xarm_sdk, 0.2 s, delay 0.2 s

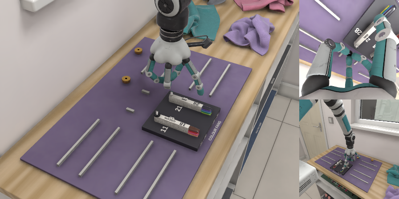R 565 -59 74, 0 0 -100, 34 94 0, 12, tips 0 -13 132, 90 -29 145, 9 12 132, -9 12 132, -100 -33 140. Base. Camera 301 686 713, 30 -68 -67, -92 -40 1
arm.set_servo_cartesian([565.1, -58.5, 73.5, 180.0, 0.3, 159.9])
arm.set_gripper_position(65)
arm.move_thumb(0.0, -12.7, 132.2)
arm.move_index(89.8, -29.3, 144.6)
arm.move_middle(8.9, 11.8, 132.2)
arm.move_ring(-8.6, 12.0, 132.2)
arm.move_little(-100.0, -32.7, 139.9)
base.move(0.0, 0.0, 0.0)

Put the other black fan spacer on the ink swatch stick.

arm.set_servo_cartesian([548.5, -43.0, 70.1, 179.8, -0.1, 136.4])
arm.set_gripper_position(0)
arm.move_thumb(0.0, -10.3, 130.4)
arm.move_index(88.9, -29.0, 145.1)
arm.move_middle(7.2, 9.8, 130.6)
arm.move_ring(-7.3, 9.8, 130.7)
arm.move_little(-100.6, -32.7, 139.7)
